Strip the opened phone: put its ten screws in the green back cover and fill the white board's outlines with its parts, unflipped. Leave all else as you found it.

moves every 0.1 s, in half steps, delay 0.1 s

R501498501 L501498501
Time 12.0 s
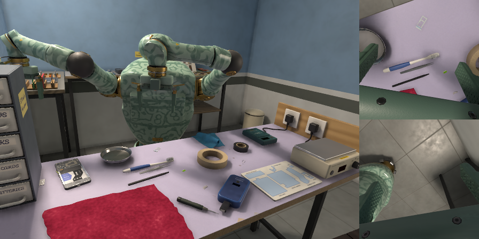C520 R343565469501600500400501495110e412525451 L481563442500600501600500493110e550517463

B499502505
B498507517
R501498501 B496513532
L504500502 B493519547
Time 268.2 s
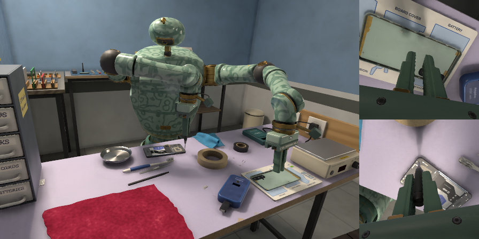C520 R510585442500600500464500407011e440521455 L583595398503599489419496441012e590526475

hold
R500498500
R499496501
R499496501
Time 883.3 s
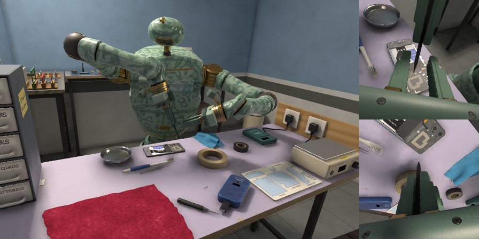C520 R498575444540591493519499598005e407509460 L507575444411541518519500598024e603561489

L499498501
hold
R494500500494490503500 L497502503500498497540
R483506499488474508500 L494508503499492490540
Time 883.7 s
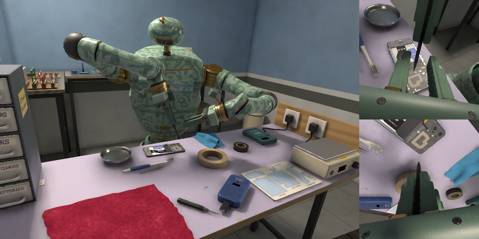C520 R498575444540591493519499598005e407509460 L507575444411541518519500598024e604560489

R475512499481456512500 L493512504497486481540
R469514496473442511500e488492508 L491516505497484476526
R466516496468436510500 L490520507497480473500
R466516496467434506500 L488522505499478469500
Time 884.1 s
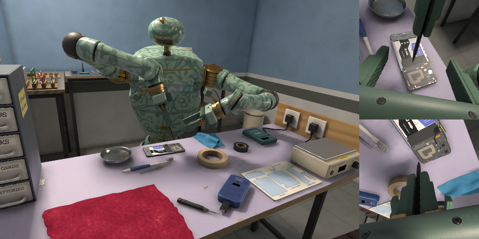C520 R493577444536593491488514598005e405508461 L506578445415552509511500599090e605558489

R469514496466432501500 L488520508500476467500
R469514496466432496500 L488522508502476466500
R472512496469434490500 L490522509504476466500e480460472
R473514497471432486500 L490522509504476466500
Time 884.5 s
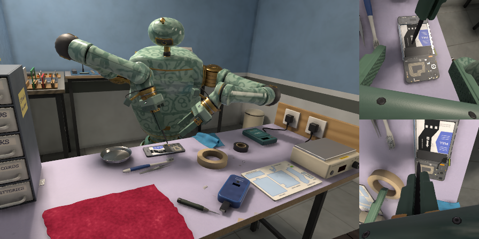C520 R486581443541590486443537573005e396511463 L503583446430571495494500600090e604551486

R474514502473432482500 L490522509506476468500
R476512503475432479500 L491522511509476468500
R477510502478432476500 L492518510508478471500
R479510503483434475500 L492514510507482475500
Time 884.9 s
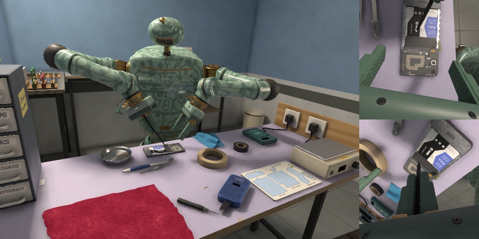C520 R480584442558581493423557528005e382521466 L501588448452587488476500597090e597544479

R480508505487444477500 L494512508507486480500
R484504504491458481500 L497508506505490487500
R490502504495472488500 L498502504502494493500
hold
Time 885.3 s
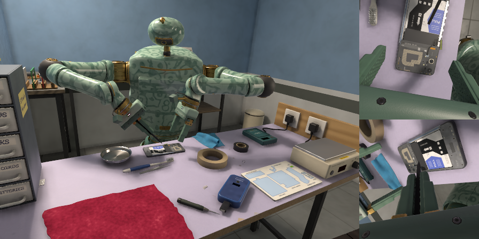C520 R476586443570571511430571491005e375534469 L500591449467593487465500594090e589540473

L500500503501500499500
hold
hold
L501528501500500500496
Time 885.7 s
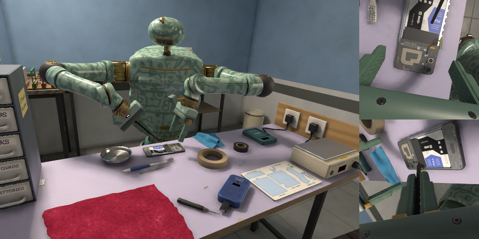C520 R475586443571569515432572486005e375536469 L500591450469594488464500593090e589539472

L503554503
L503558503
L503546503
L501526501
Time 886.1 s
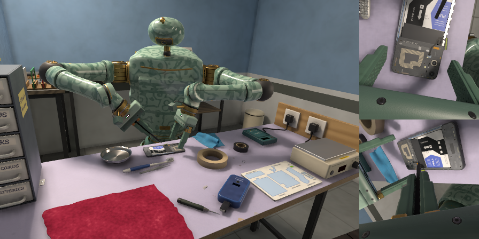C520 R475586443570569515432572486005e375536469 L501600450468594488464500593086e589544473

hold
hold
hold
L500500503
L500504503
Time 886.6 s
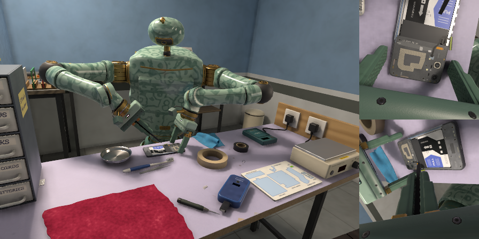C520 R475586443570569515432572486005e375536469 L501604450468594488464500593086e589546473

L500506500
L500498500
hold
hold
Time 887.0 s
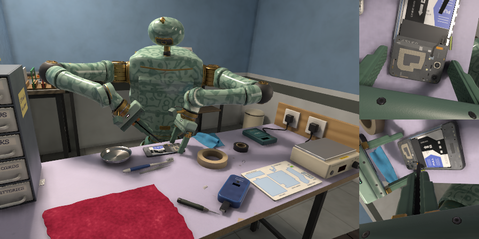C520 R475586443570569515432572486005e375536469 L501604450468594488464500593086e589547473

hold
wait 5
L501498501500500500497
hold
L500498500500500500497
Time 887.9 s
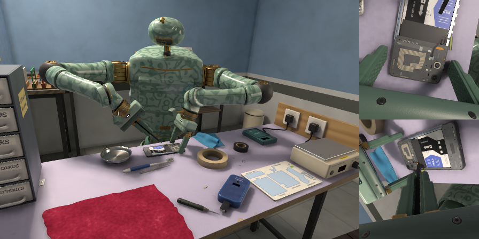C520 R475586443570569515432572486005e375536469 L501604450468594488464500593084e589546473

L499498501500500500497
L499498501500500500497
L500500500500500500497
L500500500500500500497
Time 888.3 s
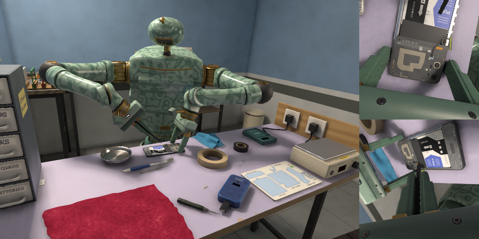C520 R475586443570569515432572486005e375536469 L501604450468594488464500593078e589546473

L500500503500500500497
L500498503500500500497
L501498501500500500497
hold
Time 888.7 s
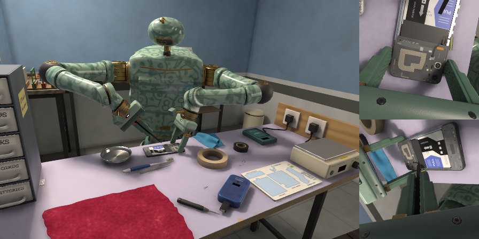C520 R475586443570569515432572486005e375536469 L501604450468594488464500593074e589546473

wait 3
R504514504
R508528509
R507522507
hold
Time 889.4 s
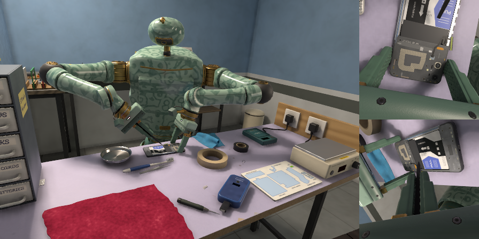C520 R476589444570570515432572486005e375537469 L501604450468594488464500593074e589546473

hold
hold
R500500500
R500504500
R499506501
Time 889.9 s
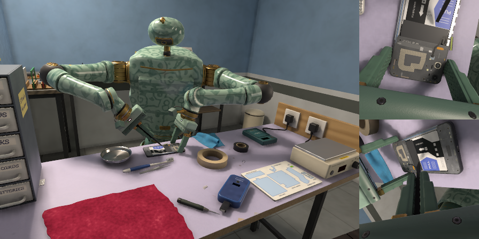C520 R477590444570570515432572486005e375538469 L501604450468594488464500593074e589546473

R499506501
R501506501
R501506501
R499504501
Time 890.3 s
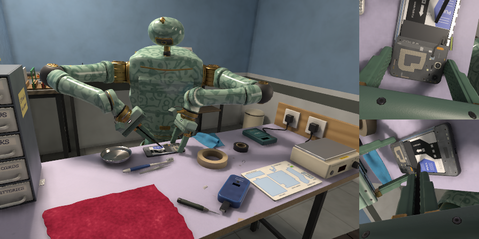C520 R477592444570569515432572486005e375539468 L501604450468594488464500593074e589546473

R499498501
hold
hold
hold
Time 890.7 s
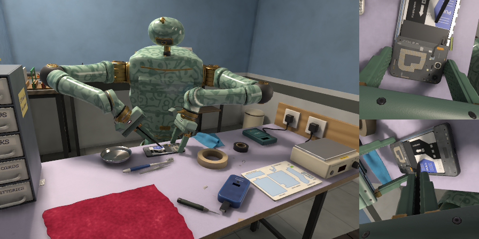C520 R476592444570570515432572486005e375539469 L501604450468594488464500593074e589546473

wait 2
R504500502
R507500502
R507500502
R506500503
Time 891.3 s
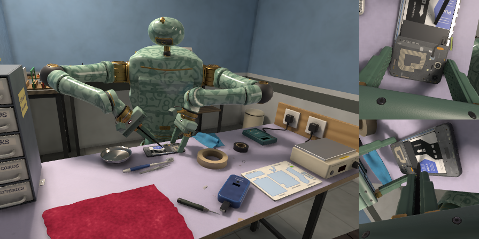C520 R477592444570569515432572486005e376539468 L501604450469594488464500593074e589546473

hold
R504500504
R506500503
R507500505
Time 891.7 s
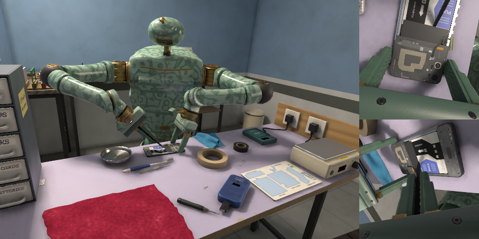C520 R478592444570570514432572486005e376539468 L501604450469594488464500593074e589546473

R506500503
R506500503
hold
hold
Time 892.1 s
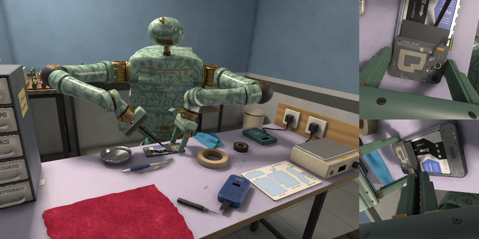C520 R479592445570569515432572486005e377539467 L501604450469594488464500593074e589546473

hold
R497498500
R496498498
R493498498
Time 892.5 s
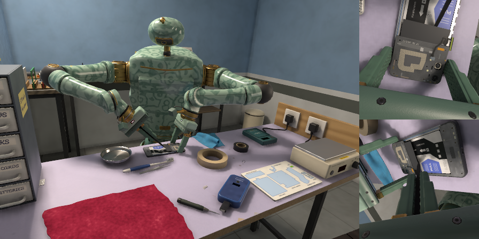C520 R479592445570570515432572486005e377539467 L501604450469594488464500593074e589546473

R493498498
R493498498
R492496497
R490494498
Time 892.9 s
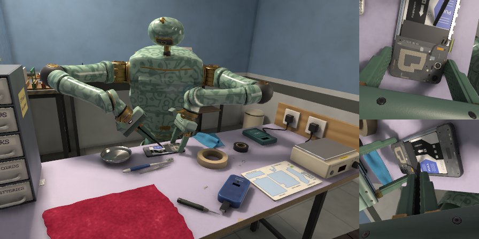C520 R477592444570570514432572486005e376539468 L501604450469594488464500593074e589546473

R489492497
R493494498
hold
hold
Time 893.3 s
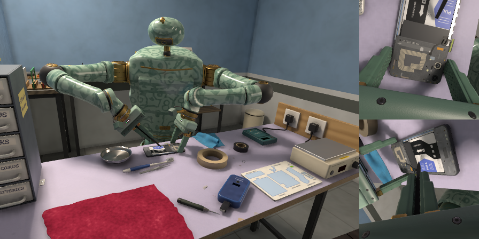C520 R476591443570569515432572486005e375539469 L501604450469594488464500593074e589546473

R475488490500506500500 L501498501500500500512
R450476481500512500500 L500494500500498500500
R432468473500516500500 L499470501500490500500
R426468470499518501500 L496446501499476501500
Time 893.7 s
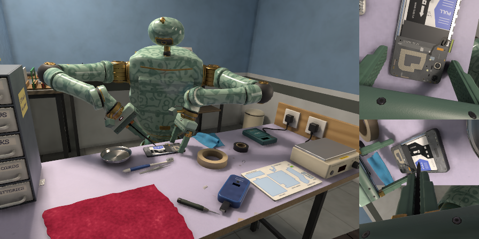C520 R468588440571569510431572490005e371538473 L501603450469594488462500593086e589546473

R438472473499516501500 L489450502497454506500
R457478482500510500500 L481468506494436508500
R478488490 L478484506492428510500
R492496497500502500500 L477494507490424509500
